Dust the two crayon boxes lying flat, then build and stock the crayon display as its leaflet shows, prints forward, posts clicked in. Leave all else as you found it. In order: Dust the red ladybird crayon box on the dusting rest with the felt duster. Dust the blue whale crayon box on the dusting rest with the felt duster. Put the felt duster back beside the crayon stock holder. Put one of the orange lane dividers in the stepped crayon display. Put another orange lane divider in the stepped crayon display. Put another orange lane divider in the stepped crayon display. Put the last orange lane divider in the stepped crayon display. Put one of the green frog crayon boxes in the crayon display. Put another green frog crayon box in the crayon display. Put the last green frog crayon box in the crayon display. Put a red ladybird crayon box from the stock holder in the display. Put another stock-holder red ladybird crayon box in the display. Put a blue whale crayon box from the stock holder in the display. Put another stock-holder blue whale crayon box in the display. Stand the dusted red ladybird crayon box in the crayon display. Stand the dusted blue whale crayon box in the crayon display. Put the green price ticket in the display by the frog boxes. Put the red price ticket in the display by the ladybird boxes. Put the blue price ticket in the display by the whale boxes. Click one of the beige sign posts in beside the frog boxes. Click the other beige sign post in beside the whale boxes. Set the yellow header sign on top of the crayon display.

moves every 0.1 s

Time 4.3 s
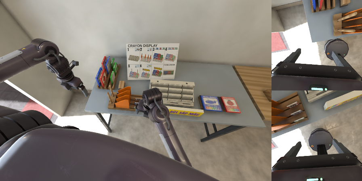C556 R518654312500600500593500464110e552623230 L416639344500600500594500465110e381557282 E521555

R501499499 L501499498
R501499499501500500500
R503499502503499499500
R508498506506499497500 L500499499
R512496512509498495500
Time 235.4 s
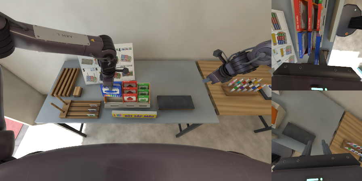C558 R601623348500592539583479551034e630553253 L464640345490599500500500400012e420531306 E500557

hold
hold
hold
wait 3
L502503499
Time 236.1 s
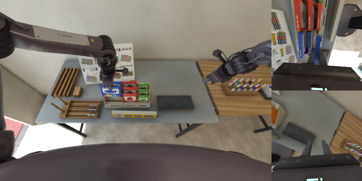C558 R601623348500592539583479551034e630553254 L464640345490599500500500400012e420531306 E500557

L505506498
L506508498501500501500
L504509499501500500500
L499511499500500497500
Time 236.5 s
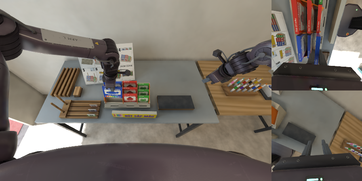C558 R601623348500592538583479551034e630553253 L466644345489599501500501400012e423533307 E500557

L494514498500500494500
L493517498500500493500
L493518499500500494500e487518498
L495522499500500496500e492524500
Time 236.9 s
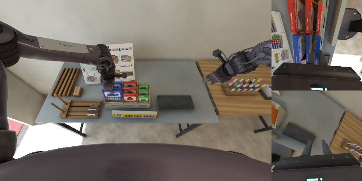C558 R601623348500592539583478551034e630553254 L464651345498600500500500400012e417539306 E500557

L498525499e499523502
L499525499e505517504
L498522499e505515504
L499516499e505513503
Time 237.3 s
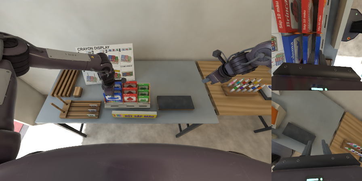C558 R601624348500592539583479551034e630553253 L463663345500600500500500400012e417548307 E500557

L498511498e504510502
L499505499e505503502
hold
L499499499
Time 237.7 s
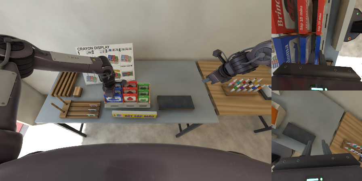C558 R601623348500592539583478551034e630553253 L464666345500600500500500400012e418549308 E500557

hold
hold
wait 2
L498499499
hold
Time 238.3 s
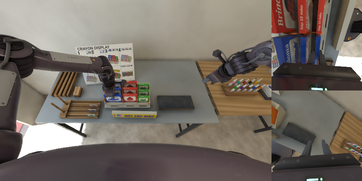C558 R601623348500592538583479551034e630553253 L463666345500600500500500400012e418549307 E500557

hold
hold
L499499499500500500510
hold
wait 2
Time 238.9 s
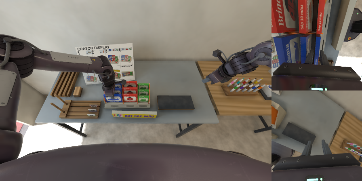C558 R601623348500592539583479551034e630553253 L463666345499600500500500400022e418549308 E500557

hold
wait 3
L499486498
L499473498
L498467498500499499500
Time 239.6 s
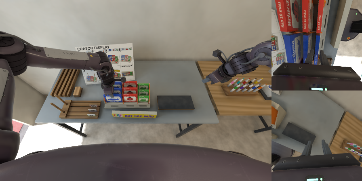C558 R601623348500592538583479551034e630553253 L463658345500600500500500400022e416546307 E500557

L496469495500496498540
L487476488501487497540
L479485481501478495540
L473497477502473493540e459503473
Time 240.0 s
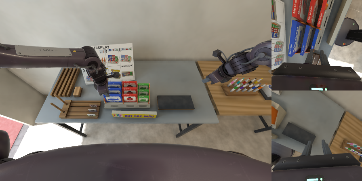C558 R601623348500592538583479551034e630553253 L457649339505600503524501403030e403542300 E500557

L472508477503470492540e459508469
L473516477503469492531e464516468
Re499499504 L475521478504469493500e465526465
L475523480505469494500
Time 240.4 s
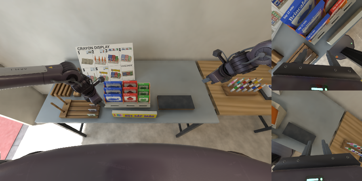C558 R601623349500592539583479551034e630553254 L445657330513598513567501426068e386548285 E500557

L473523480507469495500
L473523480508469496500
L473523480508469496500
L474523480508470496500
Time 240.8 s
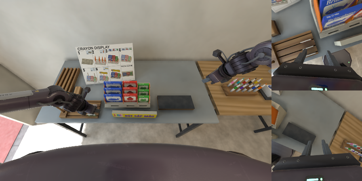C558 R601623349500592539583479551034e631553254 L435666323510596528592502460068e377555268 E500557

L474521481507472497500
L478517484506476498500
L483513488505482498500
L491507493503490499500
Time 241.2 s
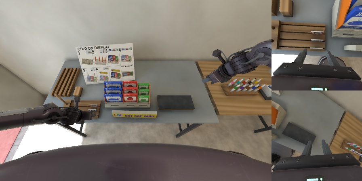C558 R601623349500592539583478551034e631553254 L424675316500592539600500498068e374558260 E500557

L497502497
hold
hold
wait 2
L501500499
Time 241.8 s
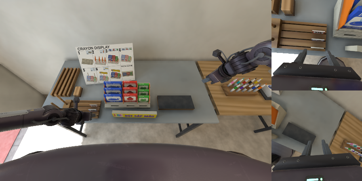C558 R601623349500592539583478551034e630553254 L424675316500592539600500499068e374559259 E500557

hold
hold
hold
L501507503
L502515507501499500500
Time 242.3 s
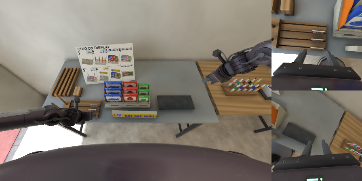C558 R601623349500592539583478551034e630553254 L425675316500592539600501499068e374560261 E500557

L502516508
L500514506
L500513505
L500511504
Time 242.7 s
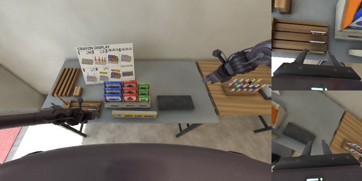C558 R601623349500592538583479551034e630553254 L425683319499592540600501500068e377563266 E500557

L500506502
hold
hold
L500500499500500499481
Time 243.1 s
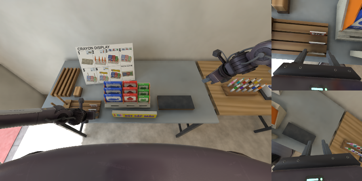C558 R601623349500592539583478551034e631553254 L425685320500592540600500500068e378564268 E500557

hold
hold
L499499499e500503498
hold
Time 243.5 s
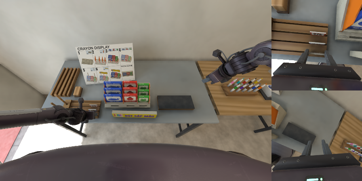C558 R601623349500592538583478551034e630553254 L425685321500592540600500500055e377565267 E500557

hold
hold
hold
L500486499
L500472499
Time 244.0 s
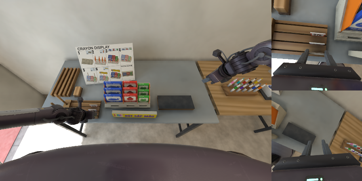C558 R601623349500592538583479551034e631553254 L425681320500592540600500500054e377564265 E500557

L502466500
L508468504
L524479514
L541490523e520508543
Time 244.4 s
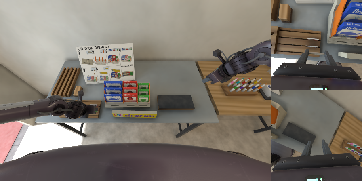C558 R601623349500592539583478551034e631553255 L433670325501592540600499500054e376560265 E500557

L555496521e530513554
L563498514500500501500e537518553
L566499506e543521549
L566499501e548521544
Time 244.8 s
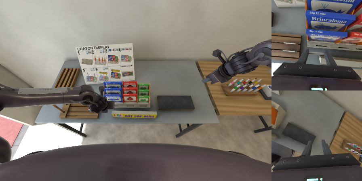C558 R601623348500592538583479551034e630553254 L461669330500592540600500500054e391567286 E500557

L565499501e553522538
L565500502e557523532
L564500503e559520526
L561499502e556522516
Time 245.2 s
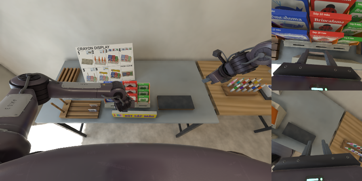C558 R601623348500592539583479551034e630553254 L489669332500592540600500500054e415577301 E500557

L556499501e550524507
L549500501e546518504
L541501502e540512502
L533504504e531514497
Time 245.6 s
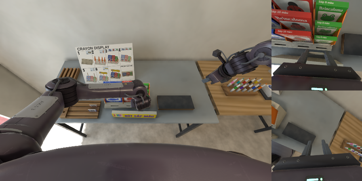C558 R601623348500592539583479551034e630553254 L508670332499592540600501500054e435585303 E500557

L521512507e521511496
L511516509
L504514508
L500510505
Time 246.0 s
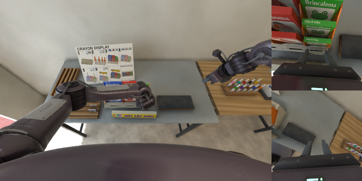C558 R600623348500592538583479551034e630553254 L515677336499592540600501500054e442589301 E500557

L499505502
hold
hold
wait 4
L498499499
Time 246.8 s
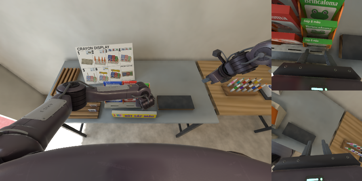C558 R601623348500592538583479551034e630553254 L515678337500592540600500500054e442589301 E500557

hold
L499499499
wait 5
L499500499
L498502499499500500500
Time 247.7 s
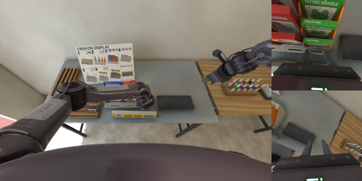C558 R601623348500592539583479551034e630553254 L515678337500592540600500500054e442589301 E500557

L498504499
L499504499
L499503499
L499501501
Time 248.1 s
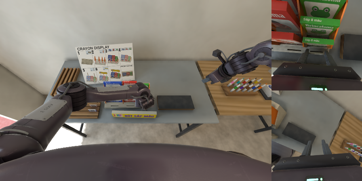C558 R601623348500592539583479551034e630553254 L515679337500592539600500500054e442589301 E500557

L499501502
L499503501
L499504499
L499504499
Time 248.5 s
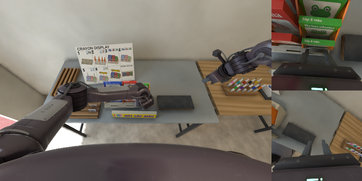C558 R601623348500592539583479551034e630553254 L515681338500592539600500500054e443590301 E500557

L499504499
L499505499
L499503499
hold
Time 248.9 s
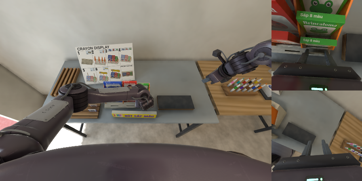C558 R601623348500592539583479551034e630553254 L515683338500592539600500500054e443590300 E500557

hold
L499500499500500500512
hold
hold
hold
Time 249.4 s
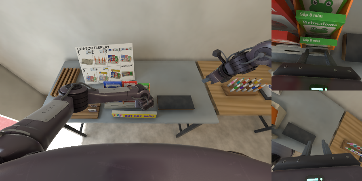C558 R601623348500592539583479551034e630553254 L515683338500592539600500500054e443590300 E500557

hold
hold
hold
hold
L498487494
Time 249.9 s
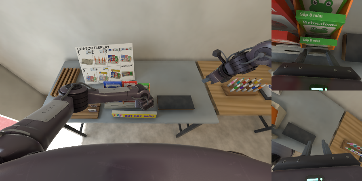C558 R601623348500592539583479551034e630553254 L515683338500592539600500500066e443590300 E500557

L494477490
L476482491501500499500e474492503
L455491494502500500500e458490501
L442497497502500500500e449488496
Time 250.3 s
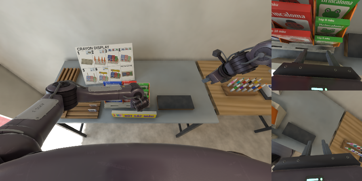C558 R600623348500592538583479551034e629553254 L504676335500592540600500500066e431587301 E500557

L438499498e446485491
L437500497501500500500e446482487
L437499497502500500500e448479483
L438499497502500500500e451478479
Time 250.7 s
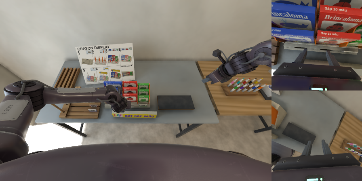C558 R601623348500592538583479551034e630553254 L477676334500591542600500500066e407579295 E500557

L438499498502500500500e454478474
L437499498502500500500e457477470
L437499497502500500500e462477468
L437499498502500500500e467480466
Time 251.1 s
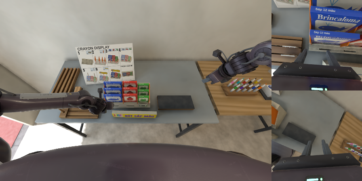C558 R601623349500592539583479551034e630553254 L450676334500589545600500500066e387569282 E500557

L440500498502500500500e473484466
L449500497502500500500e480488470
L460499498502500500500e486490477
L477499499e493494488
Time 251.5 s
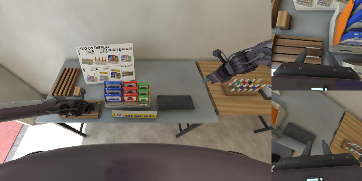C558 R601623349500592539583478551034e631553254 L429676333500588547600500500066e378563268 E500557

L492500499
hold
hold
hold
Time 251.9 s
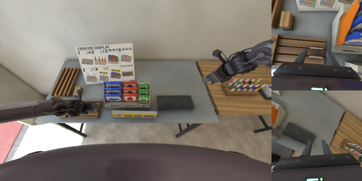C558 R601623349500592538583479551034e630553254 L425676333500588548600500500066e377562267 E500557

hold
L499506503
L499513507
L499515507499500500500
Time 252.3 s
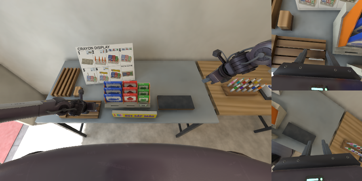C558 R601623349500592539583478551034e631553254 L425680335500588548600500500066e378564269 E500557

L500514506
L500512506
L500510504
L500505502
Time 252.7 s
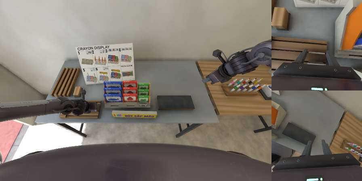C558 R601623349500592538583478551034e630553254 L425685338500588547600500500066e381567273 E500557

hold
hold
L500500499500500500483
hold
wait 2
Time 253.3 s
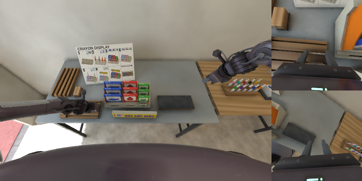C558 R601623349500592539583478551034e630553254 L425685338500588547600500500059e381568273 E500557

hold
hold
L499499499
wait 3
L500487499
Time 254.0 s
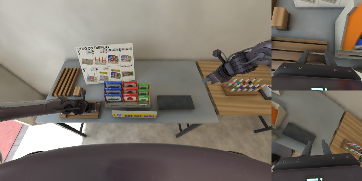C558 R601623349500592539583478551034e630553254 L425685338500588547600500500054e381568273 E500557

L500474499
L501468499e492484492
L506470498e494486495
L522478497e501495505
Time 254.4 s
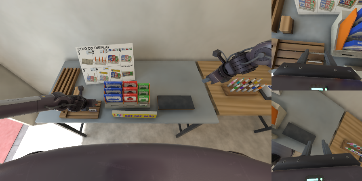C558 R601623349500592539583478551034e631553254 L426673338500588547600500500054e378562269 E500557

L539488497e510504519
L552495496e519510531
L559498496e525516535
L561500494e532520536
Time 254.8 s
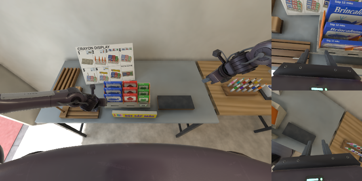C558 R601623349500592538583478551034e630553254 L448669336500588547600500500054e385566280 E500557

L560500494e537521535
L556499494e539520531
L553499494e540521526
L548499495e540520521
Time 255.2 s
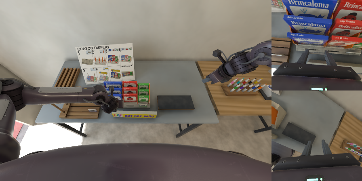C558 R601623348500592539583479551034e630553254 L473670334500588547600500500054e402575294 E500557

L541500496e537518516
L534503499501500500500e532515511
L527507501e527513507
L517512504e520508505
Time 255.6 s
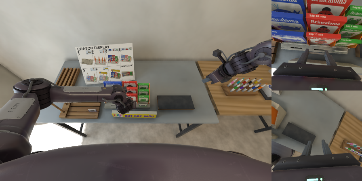C558 R601623348500592539583479551034e630553254 L488671334500588547600500500054e416582299 E500557

L508515507e513504503
L503513507e508502502
L500510504e505501502
hold
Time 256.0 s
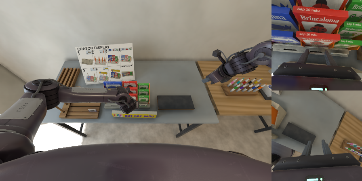C558 R601623348500592538583478551034e630553254 L492677336500588547600500500054e420583300 E500557

L499500500
hold
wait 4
L499500499
L499502500
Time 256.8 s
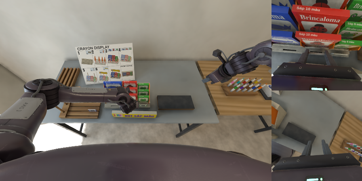C558 R601623348500592539583479551034e630553254 L492678337500588548600500500054e420583300 E500557

L499504500
L499504499
L499503500
L499502502
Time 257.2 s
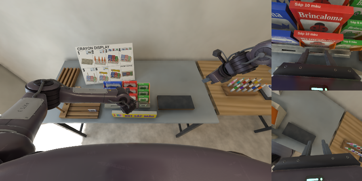C558 R601623348500592539583479551034e630553254 L492679337500588548600500500054e421584300 E500557

L499502502
L499503500
L499504500
L499505499
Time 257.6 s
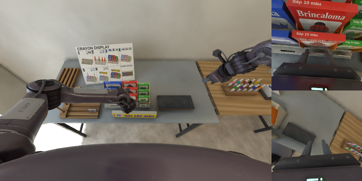C558 R601623348500592539583479551034e630553254 L492681338500588547600500500054e421584300 E500557

L499505499
L499505499
L499503499
hold
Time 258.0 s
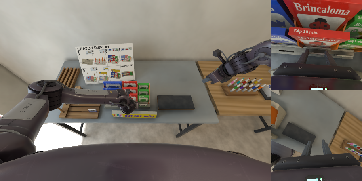C558 R601623348500592538583479551034e630553254 L492683338500588548600500500054e422585299 E500557

hold
L499499499500500500512
hold
hold
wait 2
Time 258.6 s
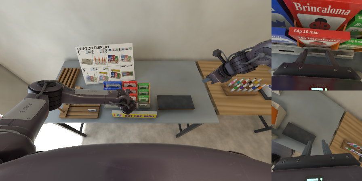C558 R601623348500592539583479551034e630553254 L492683338500588547600500500064e422585299 E500557

hold
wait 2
L499488495
L498476492e493494500
L493473491e488491500
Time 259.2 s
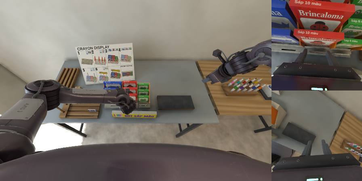C558 R601623348500592539583479551034e630553254 L491678336500588547600500500066e420584299 E500557

L484477491e482491497
L466486492e469487492
L450495493e457480486
L441500493e453477479
